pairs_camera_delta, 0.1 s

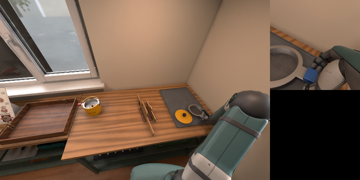R 580 238 827, -11 41 91, 97 -17 20, 40, tips 15 20 124, 24 75 125, 6 75 125. Base. Head 4 42. Camera 769, 0 -74 -67

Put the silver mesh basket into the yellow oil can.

position x=-3 y=-1 z=+1 rotation rx=+0.0 ry=-0.2 rz=-0.2 grip=-7 thumb thumb_x=+0 thumb_y=+2 thumb_z=+0 index index_x=+0 index_y=-5 index_z=+0 middle middle_x=+0 middle_y=-5 middle_z=+0 | base forward=+0 left=+0 turn_left=+0.0
